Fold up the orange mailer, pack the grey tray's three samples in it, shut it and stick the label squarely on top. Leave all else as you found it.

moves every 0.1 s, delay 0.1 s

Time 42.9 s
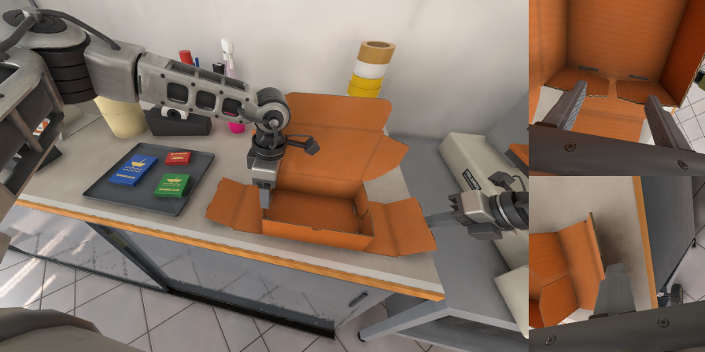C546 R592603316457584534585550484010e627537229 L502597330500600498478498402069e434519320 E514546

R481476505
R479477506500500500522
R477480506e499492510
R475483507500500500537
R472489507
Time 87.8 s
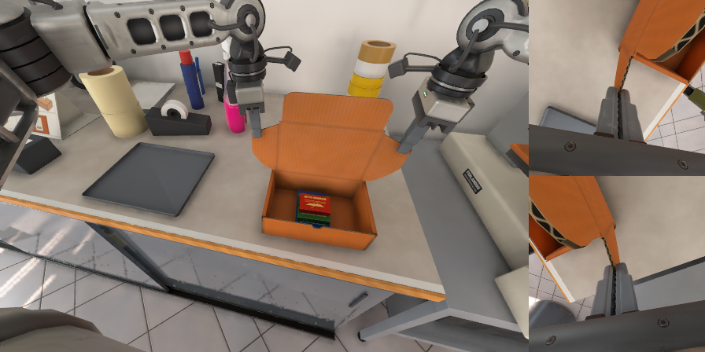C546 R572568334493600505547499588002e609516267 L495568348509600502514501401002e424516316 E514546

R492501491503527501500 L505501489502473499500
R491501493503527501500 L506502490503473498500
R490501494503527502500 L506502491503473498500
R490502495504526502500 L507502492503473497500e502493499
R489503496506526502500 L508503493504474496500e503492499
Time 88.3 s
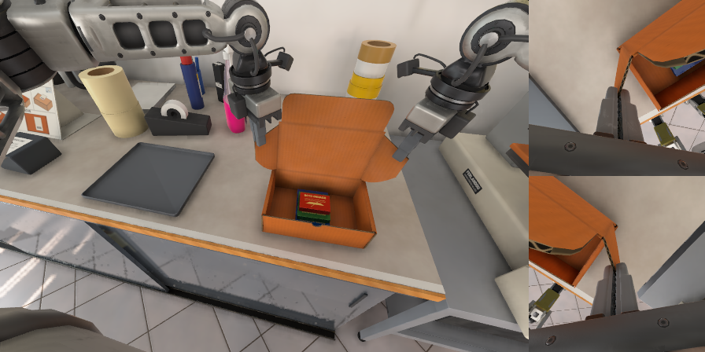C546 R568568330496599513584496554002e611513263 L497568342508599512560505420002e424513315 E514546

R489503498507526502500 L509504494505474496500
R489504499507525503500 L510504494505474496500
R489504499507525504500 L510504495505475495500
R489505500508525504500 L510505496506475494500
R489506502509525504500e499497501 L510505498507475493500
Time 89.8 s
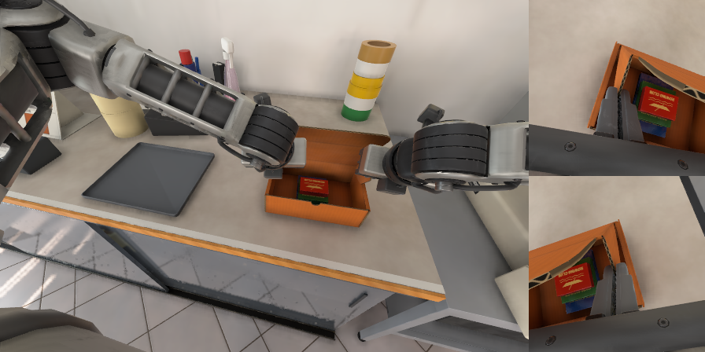C546 R558580330513574566597506475002e613520263 L506581339511574567599493491002e435516319 E514546

R500503500502500500500 Le503498500
hold
hold
R500501500500500500510
R500501500500500500508
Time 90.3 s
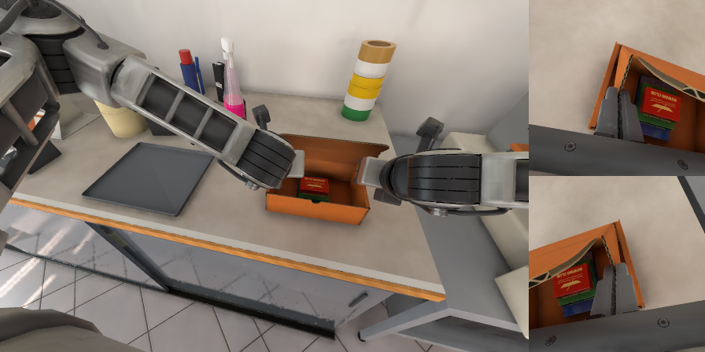C546 R558581329513571569597506475005e613521263 L506582339512571570599493490002e436516319 E514546

R500501500500500501508
hold
hold
hold
R500498498
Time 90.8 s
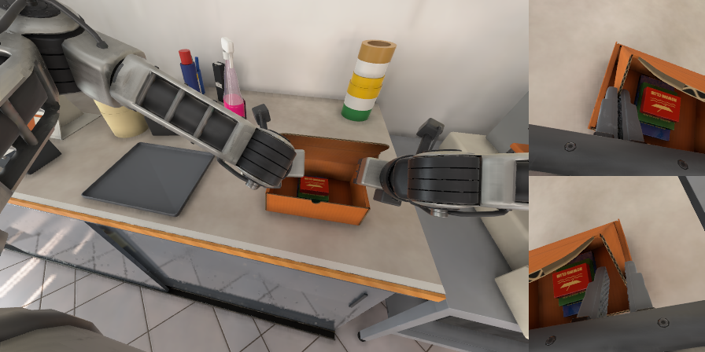C546 R558582329513571569597507475021e613521263 L506582339512571570599493490002e436516319 E514546

R499490488499499499500e502490495
R500481479498498498500
R512478481493493495500
R524480489486487492500
R525481499483482491500
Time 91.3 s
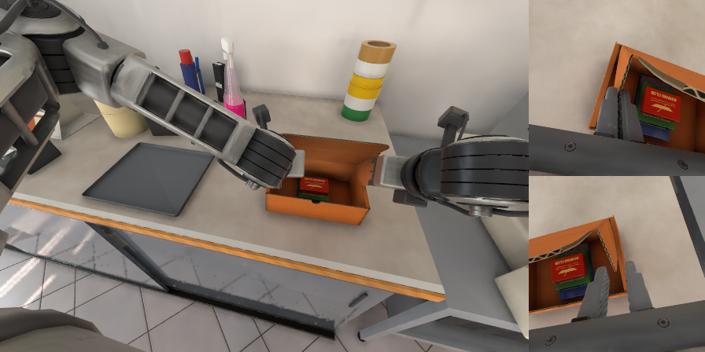C546 R563573322511577562599498485021e618514253 L506582339512571570599493490002e436516319 E514546

R520480508482479490505
R511478515483476490500
R504477520483474490505
R501477522483474491500
R500477521484474491508
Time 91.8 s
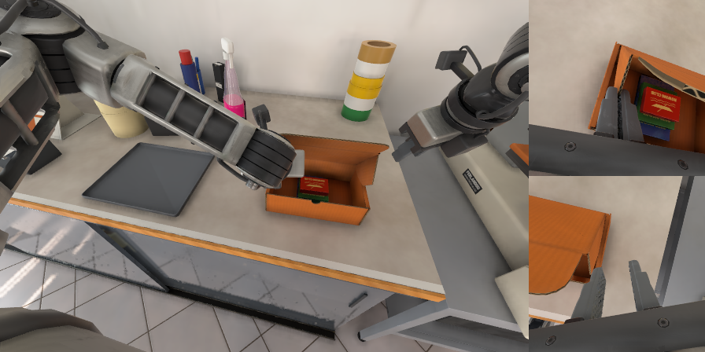C546 R569561330504593538593483533029e614505255 L506582339511571570599493490002e436516319 E514546

R495481516485472492500
R489486512487471494514
R482491507489471496500e479495522
R477495503490470497513e478496521
R475496502490470497500
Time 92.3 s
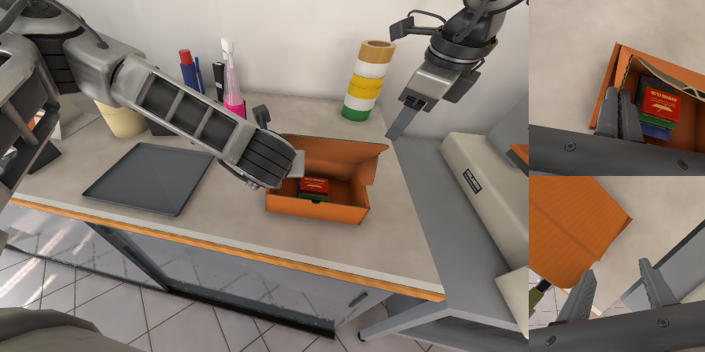C546 R561554336500599515560488579064e602502268 L506582339511571570599493490002e436516319 E514546

R476496502490470497510
R475498502491473498500
R474500502493477499500
R474505504496486499500
R475509504498494499500 L500500500500500500510
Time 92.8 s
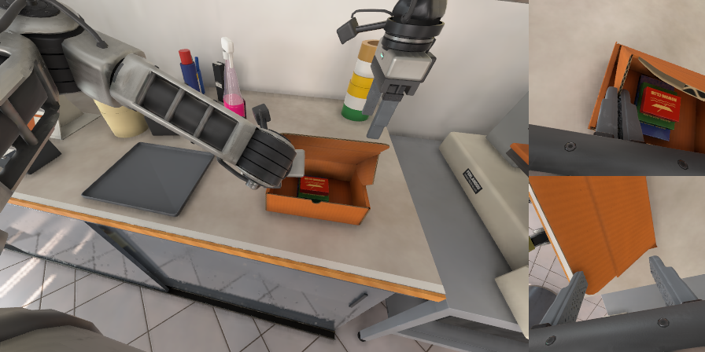C546 R547553337500600500519500598074e589503279 L506582339512571570599493490002e436515319 E514546

R484507503 L500500500500500500508
R494502501 L501500500501500500508
hold
hold
hold
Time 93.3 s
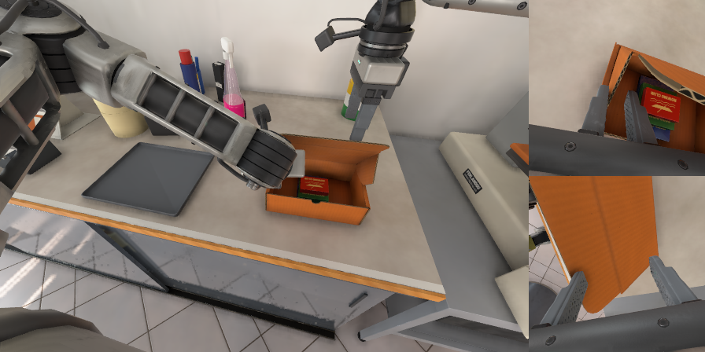C546 R543555338500600499517500598074e586504281 L506582339511570570599494490020e436516319 E514546

L499498498
L497490488499500499500
L495483479497500498496
L488489482491500493500
L482499489484500488495
L478505495479500484500
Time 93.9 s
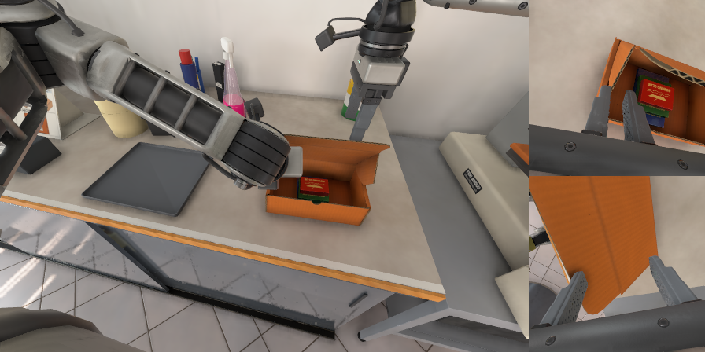C546 R543555338500600500517500598074e586504281 L502577332517576563598485491012e423515316 E514546

L479507497477501482497e437513474
L486511498478503482500
L495515500479505481500
L505519502480507480500
L511521504481507479492
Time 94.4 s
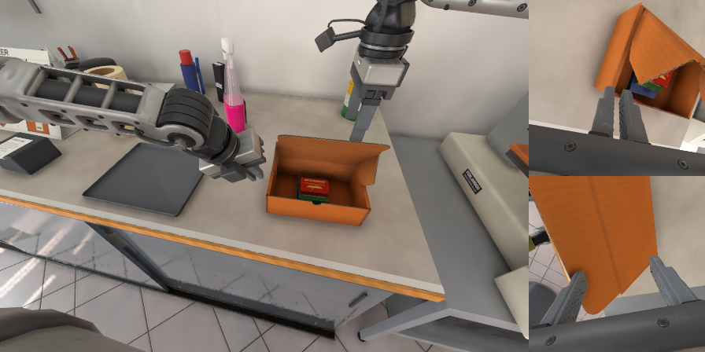C546 R543555338500600500517500598074e586504281 L496583331547584527587451499008e399525304 E514546

L514521504485506483500
L514520503490505487500
L514518500495503493500
L512516498
L508510498
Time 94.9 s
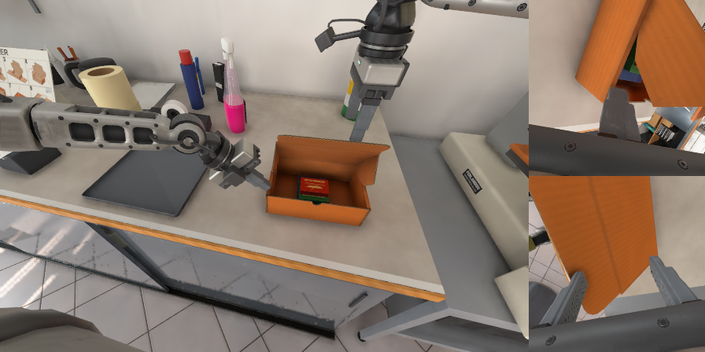C546 R543555338500600499517501598074e586504281 L503594332568573506573432505000e401533306 E514546

hold
hold
hold
R499510495
R498519489
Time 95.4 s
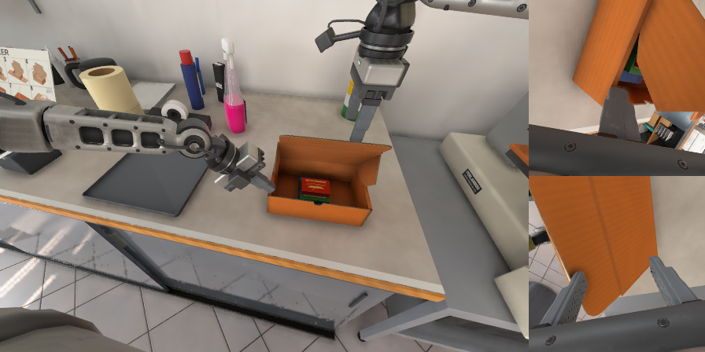C546 R543556338500600500517500598074e587504281 L504594332568573506573431504000e401533306 E514546

R498523486
R498522487
R499522487
R499523488
R500524492
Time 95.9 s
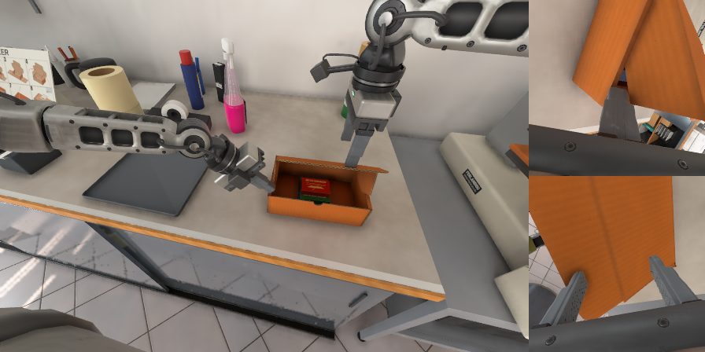C546 R542567330500600500518500598074e593508279 L504594332568573506573431504000e402534306 E514546

R500526496
R501527501502500500500e501508502
R502526505504500499492
R502520507509500498500
R502513508515500497490
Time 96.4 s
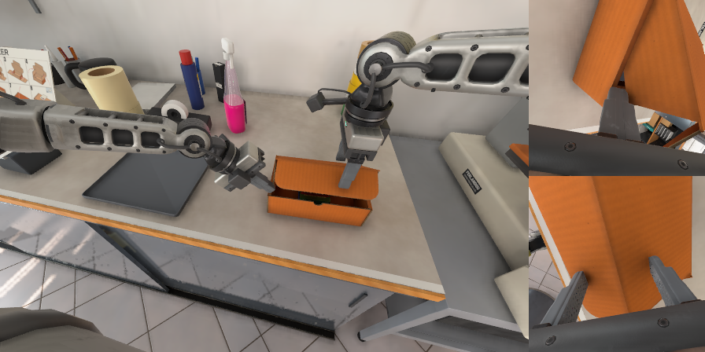C546 R542579329501600504518496598066e594512279 L504594332568573506573431505000e402533306 E514546

R502509508517500497500
R502507506516499497490 L500505498
R502506507515500497500 L497504499
R502506505512500498500 L492501499
R502506503507500498500 L484496500
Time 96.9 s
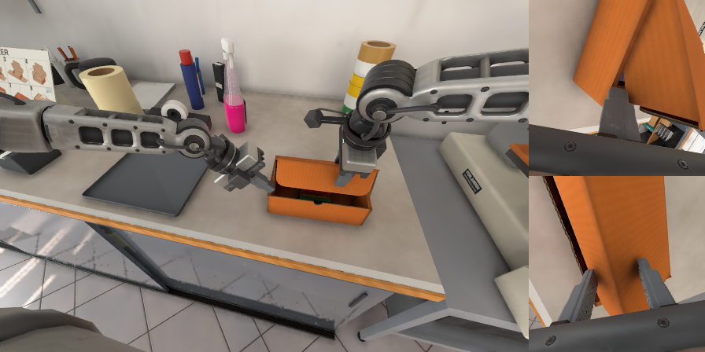C546 R542581332506594533516466593048e597509276 L504594332569573506572431504000e401533306 E514546

R501508501504500498500 L474491501e482494485
R500508499506500499500 L470484502e478493480
R500510497509500499500 L471483500e478494478
R500511497510501498500 L480488500e486496485
R500511498509501498503 L491495501
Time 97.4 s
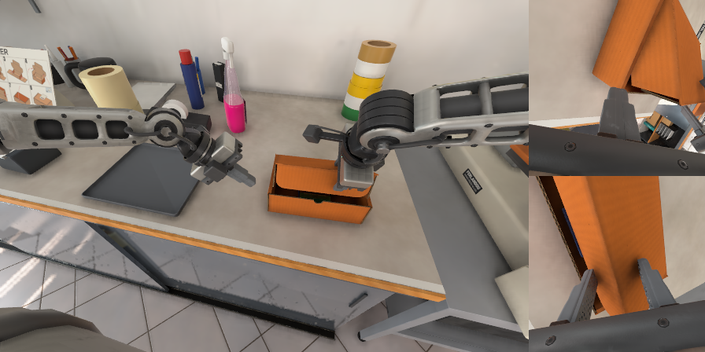C546 R542585332508588546515453587049e598511276 L490588332568573506573432505000e390531296 E514546

R500512498509500498500
R500512497508500498505 L500500501
R500509495497500500500e498500502
R499506494486500502505e498494500
R499504494481500504500
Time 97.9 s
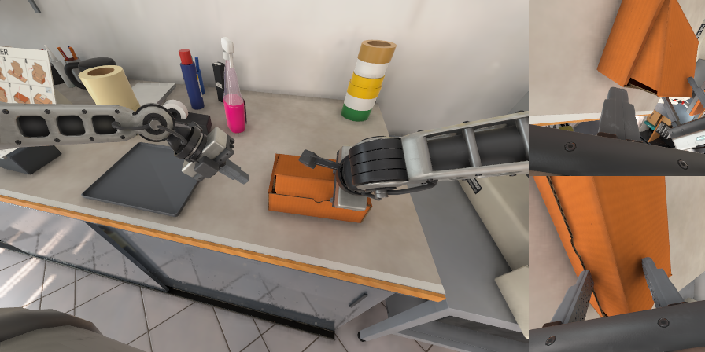C546 R542590329509587548515451586064e597512277 L489587332568573506573432505000e390530295 E514546

R498503493480500504504 L500500500
R498503493480500504500
R498505493481500504500
R499507494482500503500
R499508495483499503500
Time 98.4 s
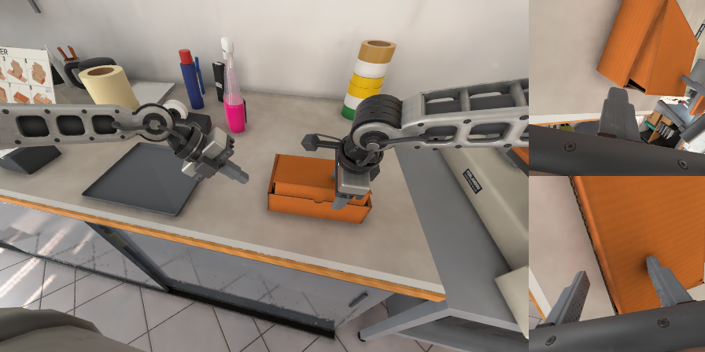C546 R541592326503598518518482597068e595514279 L489587332568573506573432504000e390530295 E514546

R500511497487499502500
R500513498492500501500
R500509499496500501503
R500503499499500500500
hold
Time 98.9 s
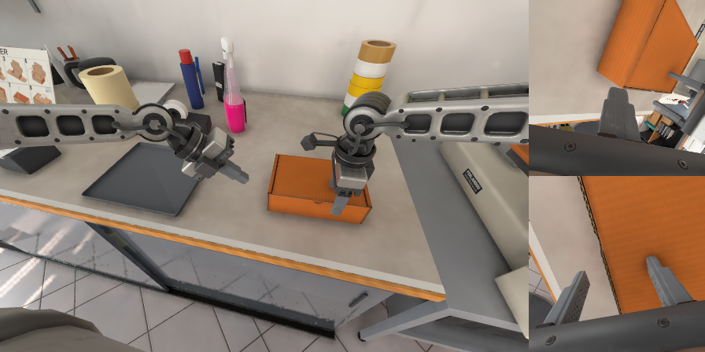C546 R541596325500600501517499599071e594518281 L489587332568573506573432505000e390530295 E514546

hold
hold
hold
R506496499502501500496 L500482500501502500500
R511491497505501499492 L499465500502505501500
R514488496506501499500 L497469500504512504500
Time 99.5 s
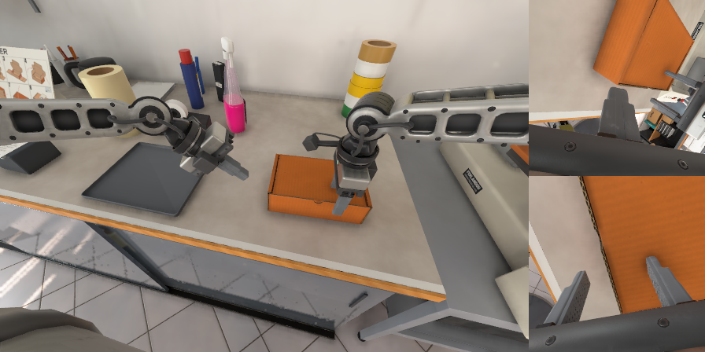C546 R543594324501600505518495598063e596517279 L488579332568574505574432501000e389528294 E514546

R514489497506501499497 L496482501507519506500
R514490497506501498500 L495493503509525508500
R513490497506501498497 L494499504510528509500
R513489497506501499500 L493500504511529509500
R514489496505501499496e511490487 L492501504511530510500e516492513
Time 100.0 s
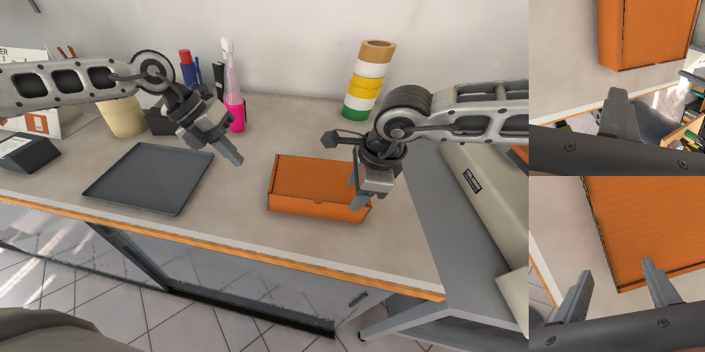C546 R551588322504599517519483597057e604512272 L485574334554583489572447456000e395526300 E514546

R514489496505501499500 L492501504511530510500
R513489497506501498497 L492501505511529509510
R513490497506502498500 L492500505511529509506
R513489496506501499497 L492500506511530510500
R514489496506501499500 L492500506511530510500
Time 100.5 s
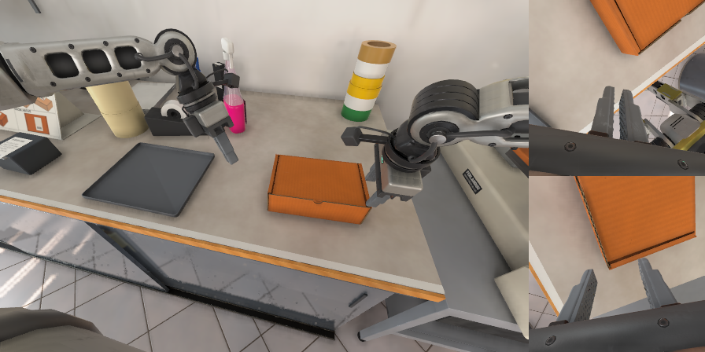C546 R558582320507596528521472594047e610509264 L481575336530594484541472413002e403523307 E514546

R514489496506501499496 L492500506511529509505
R513489497505501498500 L492500507511529509500e512490506
R513489497505501498497 L492500508511529510500
R514489496506501499500 L492499508511530510500
R513490496506501499500 L493499507510528509500
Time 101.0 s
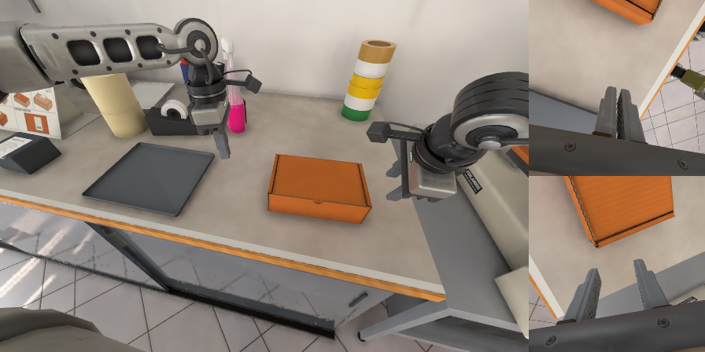C546 R566576318510592538522461589040e616508254 L476574340505600495490495401004e409519310 E514546

R507493498 L496500504506517505500
hold
hold
L500500500
hold
B500500503
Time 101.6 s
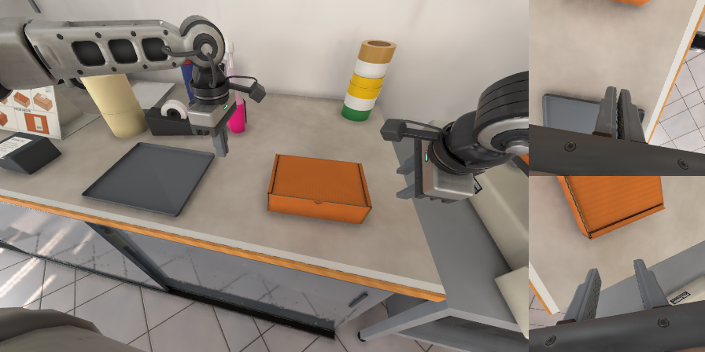C546 R567574318510591540522458588040e617508252 L475574341500600500475500403004e410518311 E514546

B500500508
L500500500501500500500 B500500515
B500500521
L499500500500500500500 B500500527
B500500532
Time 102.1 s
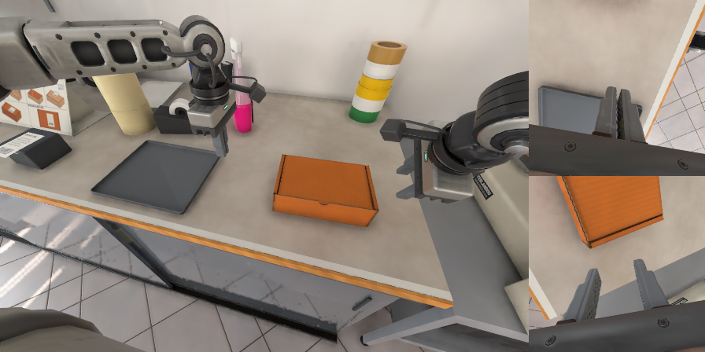C546 R567574318510591540522458588040e616508254 L475574341500600500475500403004e409518309 E514546

B500500538
B500500543
R499500501 L499500500 B500500548
B500500553
B500500558
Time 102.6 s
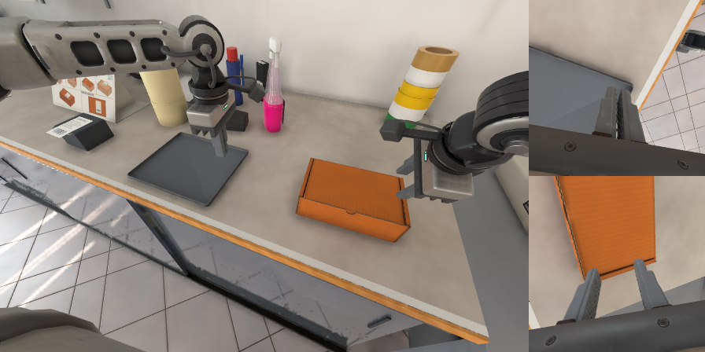C546 R567574318510591540522458588040e616508255 L475574341500600500475500403004e408518308 E514546

B500500563
B500500566
B500500570
B500500573
B500500576
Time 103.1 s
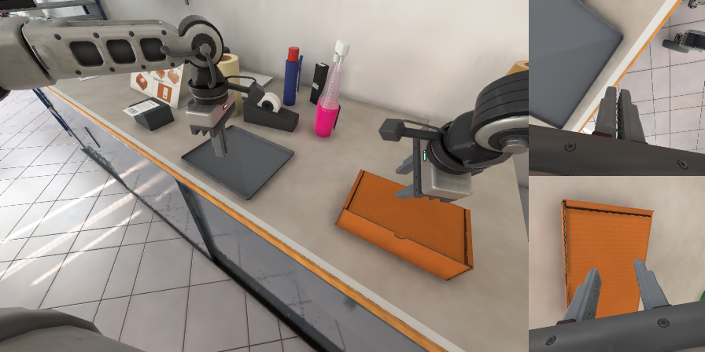C546 R567574318510591540522459588040e616508256 L475574341500600500475500403004e407518308 E514546

B500500578
B500500580
B500500582
B500500583
L499500500 B500500584
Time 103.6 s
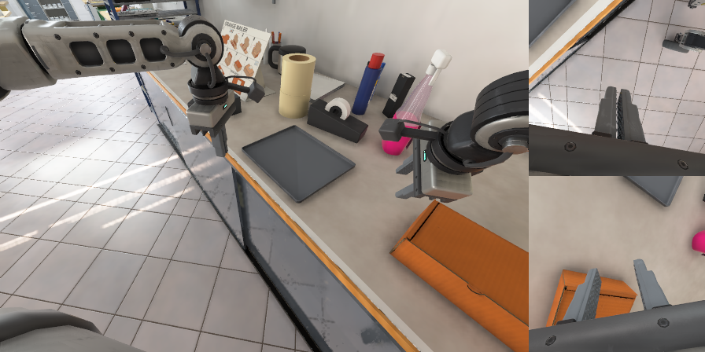C546 R567574318510591540522459588040e615508256 L475574341500600500475500403004e407518307 E514546

B500500584
B500500584
B500500584
B500500583
B500500581
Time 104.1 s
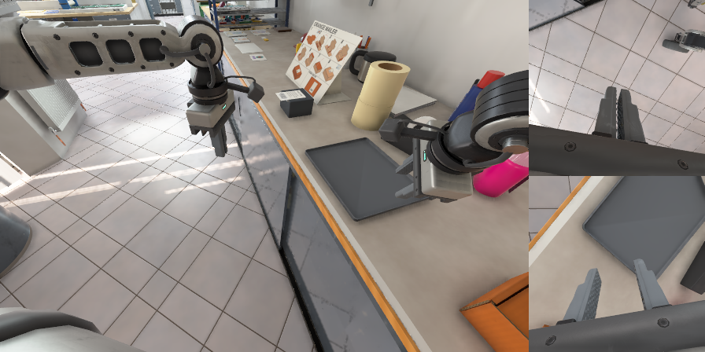C546 R567574318510591540522459588040e615508256 L475574341500600500475500403004e407518307 E514546

B500500579
B500500577
B500500574
B500500571
B500500567
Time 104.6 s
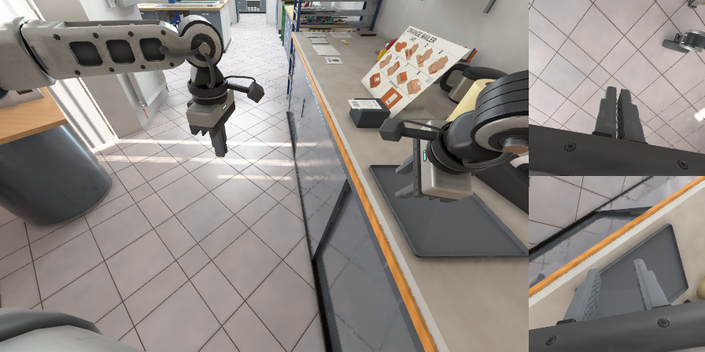C546 R567574318510591540522459588040e616508256 L475574341500600500475500403004e407518308 E514546

B500500563
L501500500 B500500560
B500500555
B500500550
B500500545
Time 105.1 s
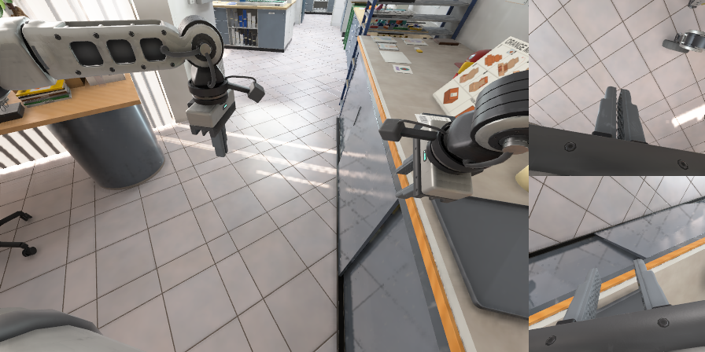C546 R567574318510591540522459588040e616508255 L475574341500600500475500403004e408518309 E514546

B500500540
B500500535
B500500529
R501500499 L501500500 B500500523
B500500517
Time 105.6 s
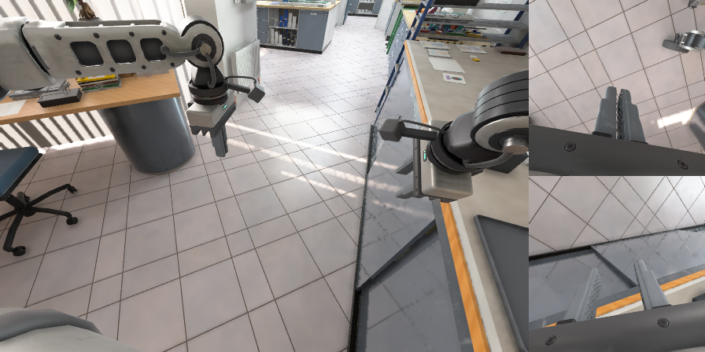C546 R567574318510591540522458588040e616508253 L475575341500600500475500403004e409518310 E514546

B500500511
L501500500
B504500499
B512500494
B522500489
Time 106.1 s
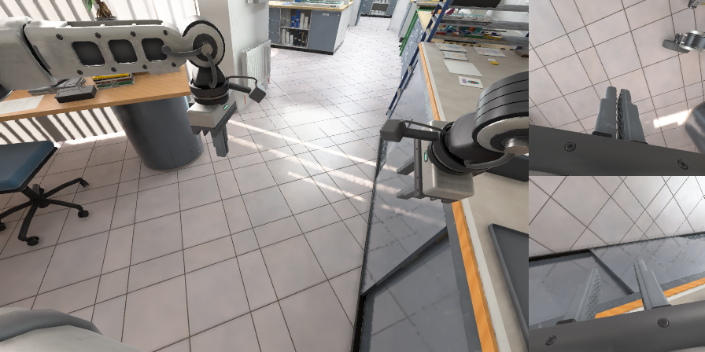C546 R567574318510591540522458588040e617508253 L475574342500600500475500403004e411518312 E514546

B531500485
B540499481
B548499477
R501501501 L501500501 B554499473
R501501501500501500500 B559498471
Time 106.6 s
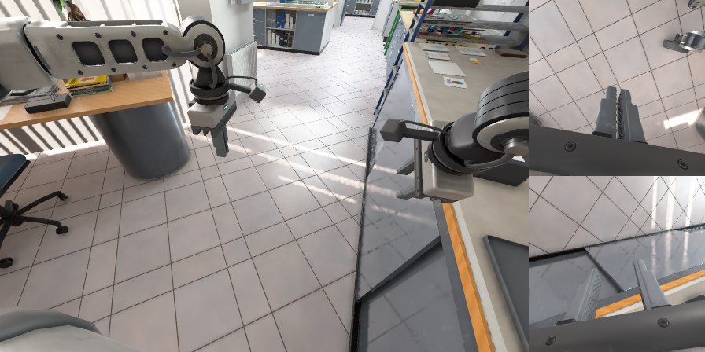C546 R567574318510591540522458588040e618508254 L475574342500600500475500403004e412518315 E514546

B563498469
B566498468
B568498467
B568498467
B565498467
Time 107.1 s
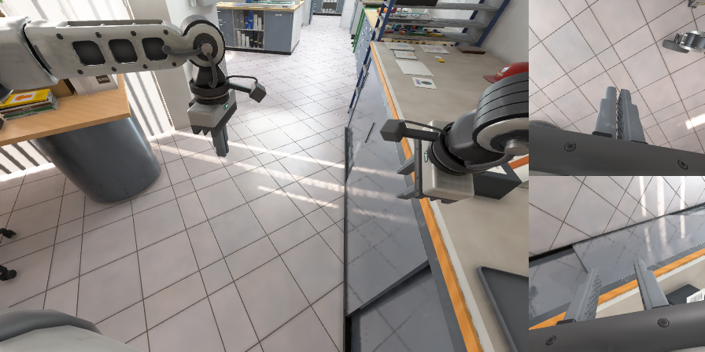C546 R567574318511591540523458588040e618508254 L475574341500600500475500403004e412518315 E514546

B562498469
B558498472
B552499475
B545499477
B537499481
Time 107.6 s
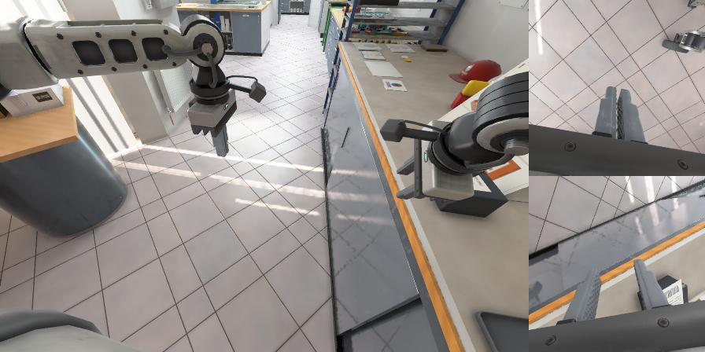C546 R567575318511591540523458588040e617508253 L475575341500600500475500403004e411518313 E514546

B529500486
B520500491
B510500495
hold
L499499498
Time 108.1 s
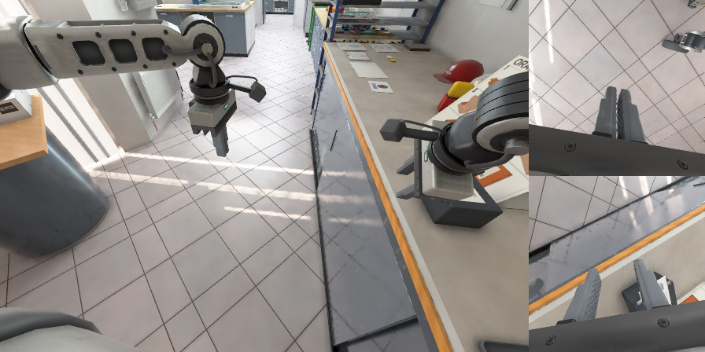C546 R567575318511591540523458588040e617508252 L475575341500600500475500403004e410518310 E514546

hold
hold
hold
hold
R501500501500502499500
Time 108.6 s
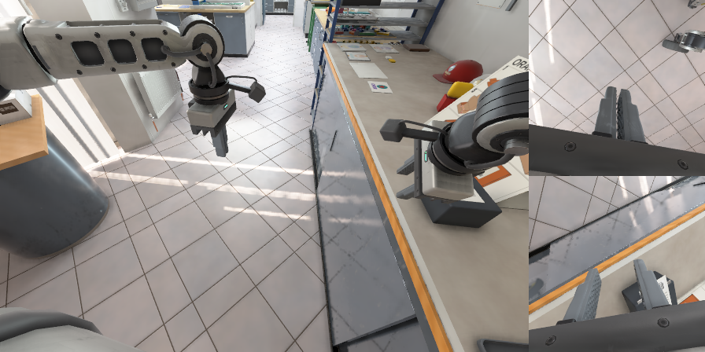C546 R567574318511591540523458588040e617508252 L475574341500600500475500403004e410518310 E514546

R505501507502511497500
R509501513504522494503
R511501515505527492500
R511501515506527491500
R512501515506527491500
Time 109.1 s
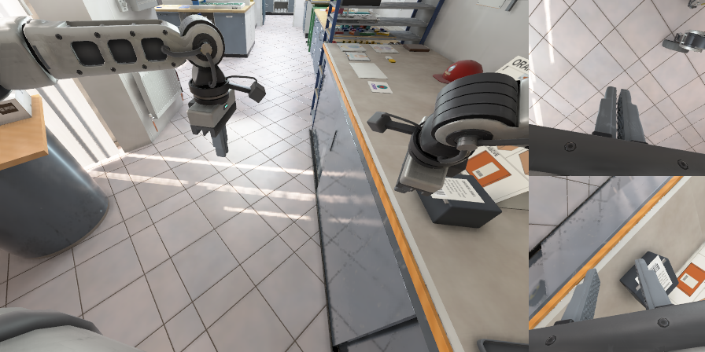C546 R572575324536585538548448571043e609506263 L475574341500600500475500403004e410518310 E514546

R511501514505527492503e474498527
R510501513505527492500e472499526
R510501513505527492500
R510501513506527491500
R510500512506527491500
